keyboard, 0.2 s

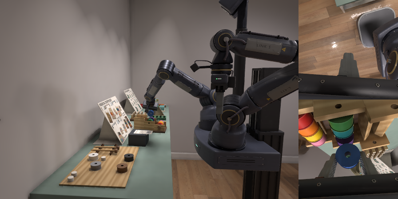R 12 306 1554, 3 70 71, -97 -14 18, 49. L 236 122 658, 0 100 0, 43 0 90, 0. Base. Camera 444, 0 13 99, 100 0 0

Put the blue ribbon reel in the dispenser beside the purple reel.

R> a1 f6 x9
